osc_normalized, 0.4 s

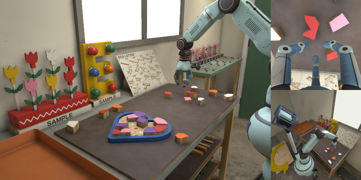R 522 -152 101, 0 -3 -100, 43 90 -3, 46, tips 0 -31 147, 27 15 147, -27 15 147. Base. Camera -68 1036 481, 61 -73 -31, -77 -64 -2

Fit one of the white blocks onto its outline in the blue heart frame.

[-0.029, -0.658, -0.108, 0.049, -0.008, -0.170, 0.34, 0.000, 0.000, 0.000, 0.000, 0.000, 0.000, 0.000, 0.000, 0.000, 0.000, 0.000, 0.000]
